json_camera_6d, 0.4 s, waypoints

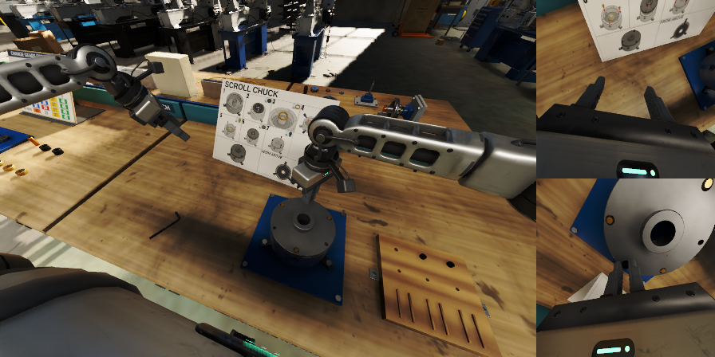R 109 49 476, -1 69 73, -80 43 -41, 12. L -256 -142 521, 42 38 83, 56 61 -56, 70. Base. Head 19 47. Camera 492, 0 -68 -73
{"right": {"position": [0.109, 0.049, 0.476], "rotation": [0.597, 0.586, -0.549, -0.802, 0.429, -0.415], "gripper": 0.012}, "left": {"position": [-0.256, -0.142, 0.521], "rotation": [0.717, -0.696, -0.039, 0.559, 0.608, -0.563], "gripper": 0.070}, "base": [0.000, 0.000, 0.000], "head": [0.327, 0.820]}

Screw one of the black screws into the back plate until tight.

{"right": {"position": [0.109, 0.053, 0.478], "rotation": [0.455, 0.650, -0.609, -0.890, 0.326, -0.318], "gripper": 0.000}, "left": {"position": [-0.256, -0.142, 0.521], "rotation": [0.717, -0.696, -0.039, 0.559, 0.608, -0.563], "gripper": 0.070}, "base": [0.000, 0.000, 0.000], "head": [0.326, 0.818]}
